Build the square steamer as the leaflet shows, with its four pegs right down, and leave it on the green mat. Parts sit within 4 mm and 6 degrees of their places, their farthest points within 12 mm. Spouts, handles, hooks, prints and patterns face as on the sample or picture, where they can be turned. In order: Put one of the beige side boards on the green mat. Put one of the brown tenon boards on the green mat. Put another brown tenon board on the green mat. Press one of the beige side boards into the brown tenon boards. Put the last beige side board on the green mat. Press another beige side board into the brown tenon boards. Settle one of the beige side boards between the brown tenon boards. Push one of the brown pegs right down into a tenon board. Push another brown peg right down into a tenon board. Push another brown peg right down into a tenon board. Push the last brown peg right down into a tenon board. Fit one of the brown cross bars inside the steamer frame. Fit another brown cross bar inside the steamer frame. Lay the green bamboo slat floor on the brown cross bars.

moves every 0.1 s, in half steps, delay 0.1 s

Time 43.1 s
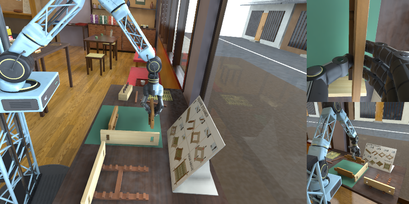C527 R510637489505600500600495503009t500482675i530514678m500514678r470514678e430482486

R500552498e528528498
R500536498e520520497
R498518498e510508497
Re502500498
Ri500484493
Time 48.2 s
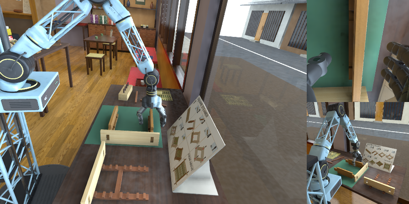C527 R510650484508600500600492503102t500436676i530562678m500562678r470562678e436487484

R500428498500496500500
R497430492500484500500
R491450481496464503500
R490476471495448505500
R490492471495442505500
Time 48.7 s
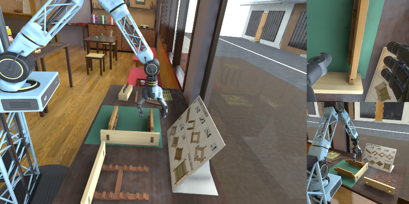C527 R509635481508600500597492523102t500436676i530562678m500562678r470562678e428478477

R490502469494440503500
R488504469494440503500
R488502469494440501500
R490502471494442501500
R490502471494442501500
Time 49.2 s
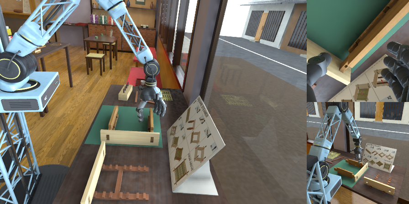C527 R507635474506600499573497568102t500436676i530562678m500562678r470562678e429477469

R488504469494442501500
R488502469494442499500
R488502469495440497500
R488502471495440497500
R488502469495442497500
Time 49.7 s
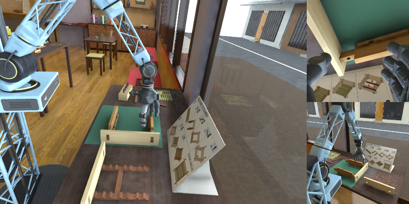C527 R503636465509600497520501598102t500436676i530562678m500562678r470562678e427475456

R488502471495446497500
R490502473495450497500
R493506479498462498500
R494514487498476500500
R497514494500488500500
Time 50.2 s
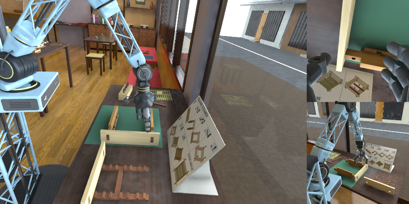C527 R501637458512599498476504597102t500436676i530562678m500562678r470562678e426475446

R500506498500496498500
hold
R500500500500500500500
hold
hold
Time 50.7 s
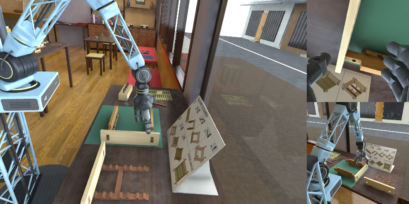C527 R501639458513599499473505596102t500436676i530562678m500562678r470562678e427475446

R502516502
R504536501
R506554501500500502500
R507558503
R505554505
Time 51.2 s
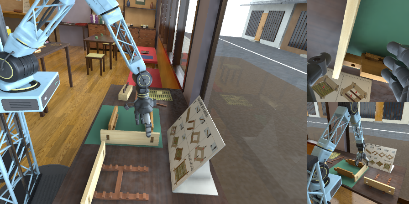C527 R502647458512599499473504596102t500436676i530562678m500562678r470562678e434482447

R507544505
R505532503
R502524502
R500512502
hold
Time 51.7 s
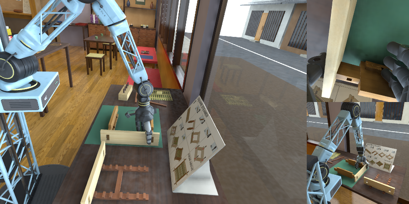C527 R503657459512599499473504596102t500436676i530562678m500562678r470561678e439487448

hold
Rr500502500
Rt500513500
Rt500526500
Rt500522501
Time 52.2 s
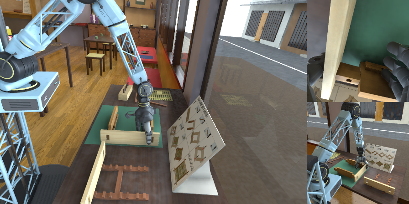C527 R503657459512599499473504596094t500444676i530562678m500562678r470563678e439487448

R500502500t500523500
Rt500523498
Rt500524497
R498502502498500500500t500525495
Rt500524494
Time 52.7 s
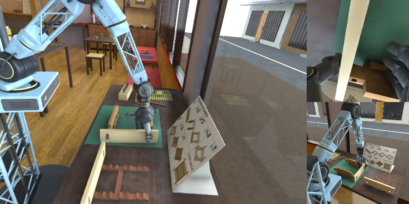C527 R503657459512599500472504596071t500468677i530562678m500562678r470571677e439487448

Rt500523494
R500502500t500521495
Rt500517498
hold
Rt500512500
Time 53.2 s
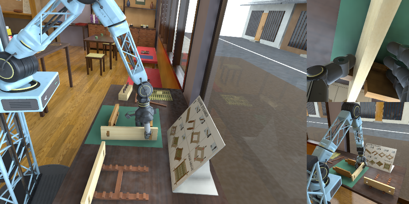C527 R503657459512599500472504596052t500486675i530562678m500562678r470572676e439487447

Rt500507501
Rt500501502
Rt500493502
Rt500486501
Rt500490498
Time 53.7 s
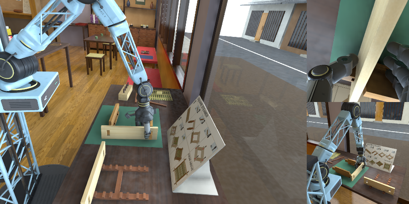C527 R503657459512599499472504596051t500488677i530562678m500562678r470570677e439487448

Rt500492498
Rt500500499
Rt500502500
Rt500516496
hold
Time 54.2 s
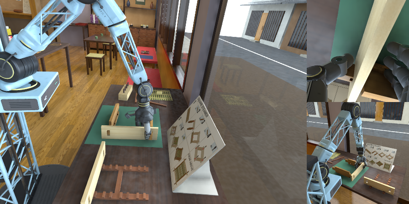C527 R503657459512599500472504596058t500481676i530562678m500562678r470568677e439487448

hold
Rt500513495
Rt500515493
Rt500516493
Rt500516493
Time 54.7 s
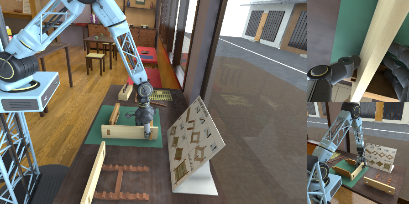C527 R503657459512599500472504596042t500497672i530562678m500562678r470570677e439487447

Rt500512494
Rt500506497
Rt500499499
Rt500494501
Rt500489502
Rt500487503
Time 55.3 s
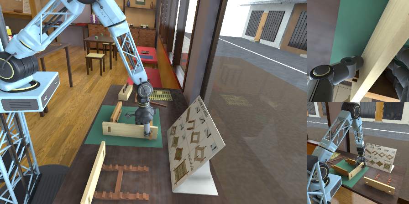C527 R503657459512599500472504596041t500498671i530562678m500562678r470571677e439487447

Rt500489503
Rt500501500
Rt500494503
Rt500496502
hold
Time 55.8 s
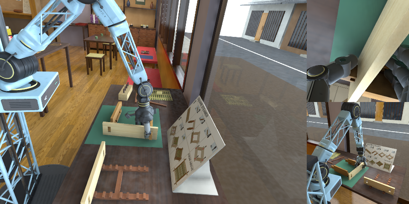C527 R503657459512599499472504596052t500487675i530562678m500562678r470568677e439487448

hold
hold
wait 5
R498488498
R495470497
R496452499
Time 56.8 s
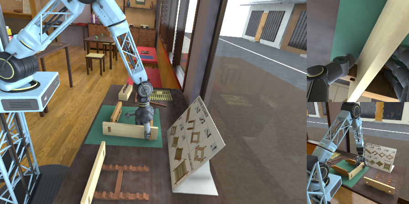C527 R503656459512599499472504596055t500483676i530562678m500562678r470567677e439487448

R496438501
R494428501
R494424499
R496436499
R498456500
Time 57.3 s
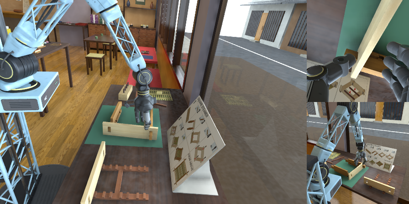C527 R501637459512599498472505596055t500483676i530562678m500562678r470564678e425474446

R500478502
hold
hold
hold
R486502504500506502500t500482501i500478500m500479500r500477500
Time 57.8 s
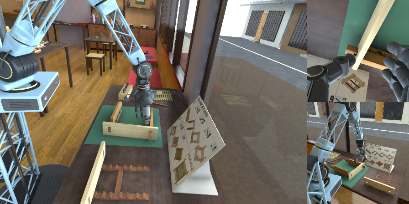C527 R501633459512599499472505596055t500483676i530562678m500562678r470564678e423473446

R469504510501514506500t500471500i500482500m500482500r500480500
R450504519501522508500t500470500i500489500m500489500r500488500
R435506525499526510500t500475499i500503499m500503499r500503500
R425506529500532514500t500482499i500509499m500509499r500509500
R418508532500536516500t500485500i500511500m500511500r500511500e485488538
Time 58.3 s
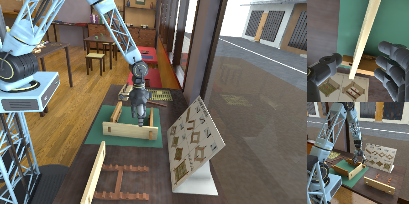C527 R491634462507600498486503599069t500455676i530547678m500547678r470547678e421471450

R416508532500536516500t500488500i500510500m500510500r500510500
R418508532500536514500
R427508527500532514500
R438508521500528514500
R456512516501518510500
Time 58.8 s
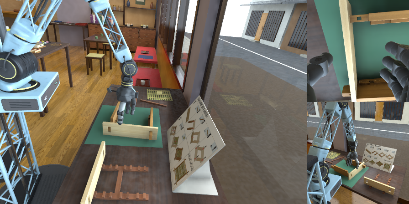C527 R467637471491600498521504598098t500439676i530559678m500559678r470560678e417468459

R475516510501510506500
hold
R498504500
R500500500500500500500
hold
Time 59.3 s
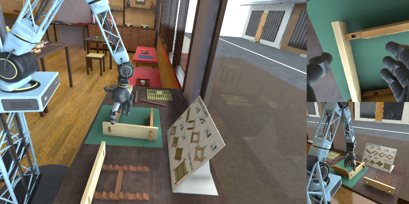C527 R462639473488599499528505596098t500438676i530560678m500560678r470560678e418468460

R500502500
R496516501
R494534501
R496550503
R496558503
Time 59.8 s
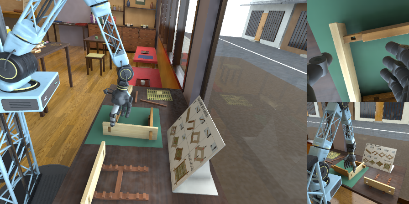C527 R462646473488599499528505596098t500438676i530560678m500560678r470560678e423472461

R494554503
R493544505
R495532505
R496522503
R498512502
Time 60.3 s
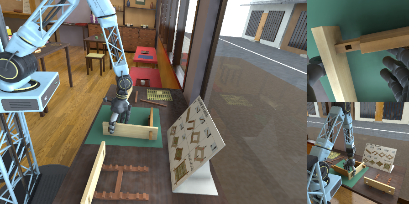C527 R460656474488599499528505596098t500438676i530560678m500560678r470560678e431479463

hold
hold
Rt500513500
Rt500525501
Rt500521502
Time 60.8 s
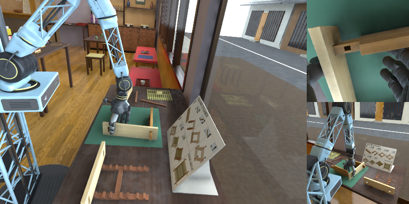C527 R460657474488599500528504596091t500446677i530560678m500560678r470560678e432479462

R500502500t500521501
Rt500522499
Rt500525496i500498501
Rt500526494
Rt500527493
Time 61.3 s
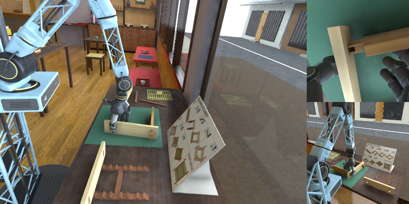C527 R460657474488599500529504596068t500468677i530568677m500560678r470560678e432479462

Rt500525492
Rt500520494
Ri500491501
Rt500509497
Rt500509496i499492501
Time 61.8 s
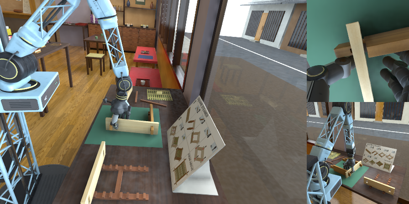C527 R460657474488599500529504596046t500491672i530567677m500560678r470560678e432479462

Ri499494501
Rt500502495i500499500
Rt500491497i500499500
Rt500490497i500499500
Rt500488498
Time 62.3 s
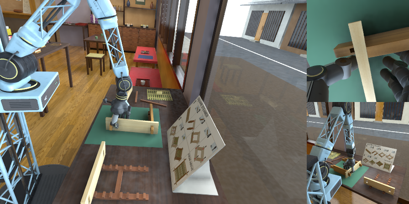C527 R460657474488599500529504596048t500488668i530567677m500560678r470560678e432480462

Rt500490503
Rt500496504
Rt500500504
hold
hold
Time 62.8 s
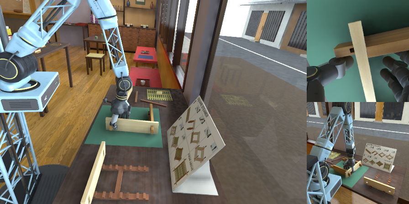C527 R460657474488599500528504596056t500481671i530568677m500560678r470560678e432480462

hold
hold
R502486500
R504470499
R504452499t500499501
R504438499t500497502
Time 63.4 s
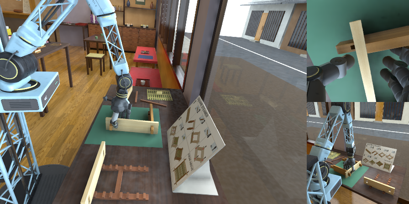C527 R461653474488599499528504596055t500482672i530567677m500560678r470560678e430477462

R504426499t500495503
R506424499500502500500t500495503
R506438499
R502458500
R500480500
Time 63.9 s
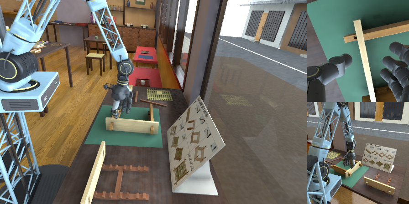C527 R462634474488599499529504596060t500477675i530567677m500560678r470560678e414466459

R502494500t500499501
hold
hold
R497494492500510500500t500498500i500495501m500498500r500499500
R498490484500522500500i500492501m500495500r500495500
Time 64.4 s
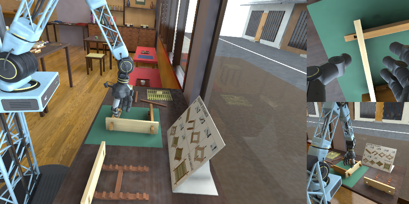C527 R462633474488599499530504595061t500475676i530566677m500560678r470560678e413465459

R496492474500536498500i500489501m500491500r500492500
R496498468502548498500i500489500m500489500r500489500
R495500462502558498500i500488500m500489500r500489500
R496500458500562498500i500488500m500489500r500488500
R494500458500564498500i500488500m500488500r500488500
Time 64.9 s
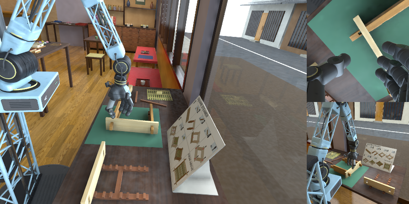C527 R461632466490599504566503575050t500474676i530551678m500547678r470548678e410464457

R494500458500564498500i500488500m500488500r500488500
R494500456500564498500i500488500m500488500r500488500
R494500458500562498500i500488500m500488500r500488500
R494500458498562498500i500488500m500489500r500489500
R494500458498564498500i500489500m500495500r500495500
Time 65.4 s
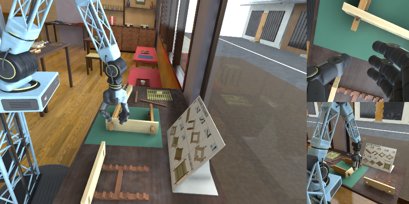C527 R460632455496600508597502524033t500474676i530533678m500529678r470530678e407462454

R494500460498564498500i500495500m500496500r500496500
R494498458498562498500i500499500m500499500r500499500
R496498458498562498500t500503499m500498499r500497499
R496500460496564499500t500500501i500498500m500499500r500499500
R494502460496564501500t500499500
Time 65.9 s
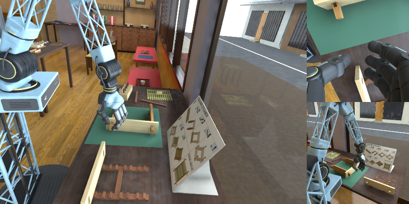C527 R459632442503600506591500459026t500475675i530527678m500524678r470524678e405461455

R492500461498562500500t500499500
R494500458498562498500
R496500458496562499500
R496500460496562501500
R494500460496564501500e512508529
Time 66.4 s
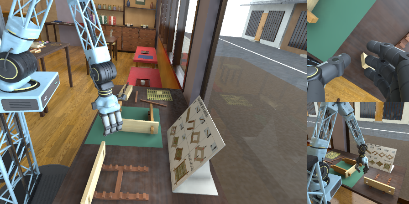C527 R457632432505600502557499418027t500474676i530524678m500524678r470524678e406461457

R494500460496564501500
R497500462496562503500
R496500460498562502500
R496500458498564500500
R494500458496564503500
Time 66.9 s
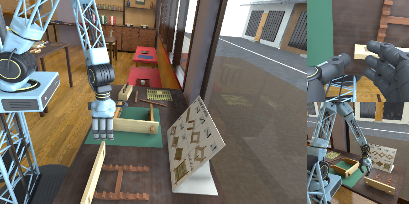C527 R456632420504600497494498400027t500474676i530524678m500524678r470524678e411464464

R496500460496562503500
R498500460498562502500
R496500458498564502500
R494500458498564502500
R496502460498562502500
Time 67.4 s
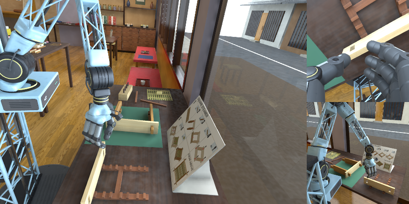C527 R455632410499600495444496418027t500474676i530524678m500524678r470524678e417468469

R496500458500562502500
R496500458500564502500
R496500458500564502500
R494502460500562502500
R496500460500558502500
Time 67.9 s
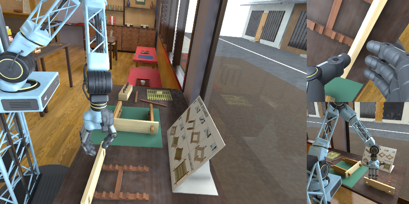C527 R454632398495600498405494469027t500474676i530524678m500524678r470524678e429478472

R497502466500550502500
R497512478500534502500
R498522488500518502500
R499518494
hold
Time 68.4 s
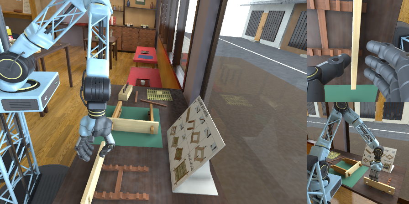C527 R453636393492600500400492497027t500474676i530524678m500524678r470524678e436484470

hold
hold
R503508492498500498500
R505518481
R504536483
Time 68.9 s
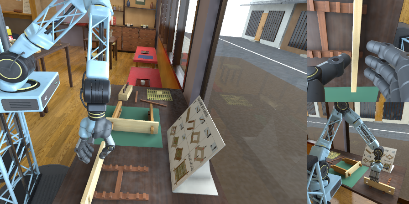C527 R454637391493600499400493497027t500474676i530524678m500524678r470524678e436484470

R501550494e532532481
R500548500
R500534502
R500516500
R500504500
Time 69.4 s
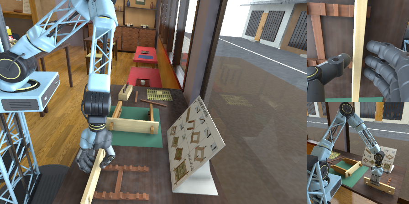C527 R454647390493600499400493497027t500474676i530524678m500524678r470524678e443492465

R500500500
hold
R500500500500502500500t500501500i500499500m500498500r500498500
Rt500504500i500495500m500495500r500495500
Rm500495500r500495500
Rt500504500i500495500m500495500r500494500
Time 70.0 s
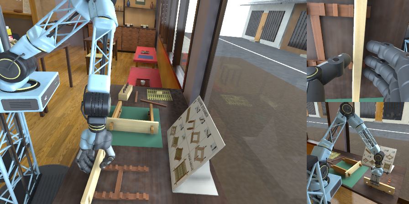C527 R454648390493600499400493498022t500476675i530522678m500521678r470522678e443492465

Rt500504500i500495500m500495500r500494500
Rt500504500i500495500m500495500r500494500
Rt500504500i500495500m500495500r500494500
Rt500499500i500495500m500495500r500499500
Ri500495500m500500499
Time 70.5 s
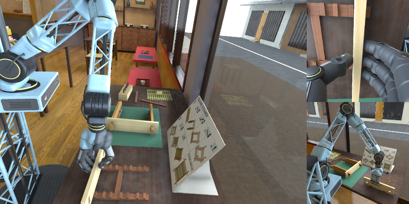C527 R454647390493600499400493498012t500480676i530515678m500515679r470515679e443492465

Rt500510496i500496498m500495497r500494497
Rt500522491i500492496m500490496r500488495
Rt500529486i500488494m500486495r500484494
R500496500t500527487i500487494m500486495
R500480502500498500500
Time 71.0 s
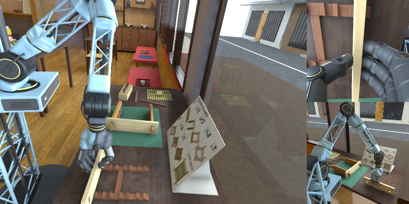C527 R454648390493600499400493498009t500481675i530514678m500514678r470514678e443492465

R501462510500496500500
R505456538500490500500
R510458567500482500500
R513464589500476500500
R512468599500474500500
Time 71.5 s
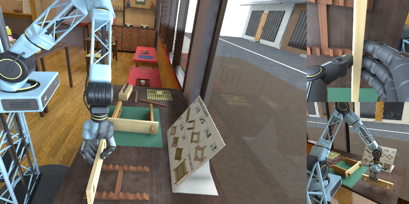C527 R455639398494600499401493490009t500481675i530514678m500514678r470513678e436485473

R514472601500474500500
R515474603500472500500
R515476603500472502500
R515476603500472502500
R515478603500472500500
